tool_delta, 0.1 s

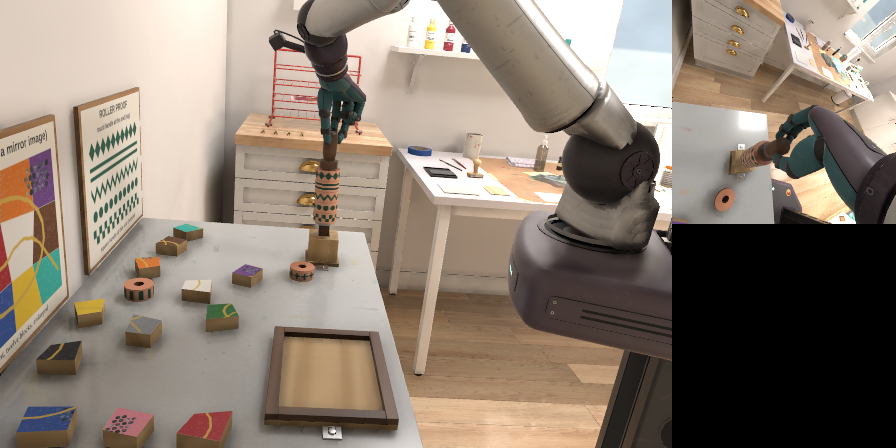R 8 190 1073, -1 100 -1, 46 2 89, 20, tips 14 29 124, 24 64 125, 6 63 124, -10 43 56, -22 42 51. Base. Camera 453, 3 33 94, 100 -9 0

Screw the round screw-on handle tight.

R500499501498500574485t505515495i497490497m501496499r500500500l500500500 B500500500
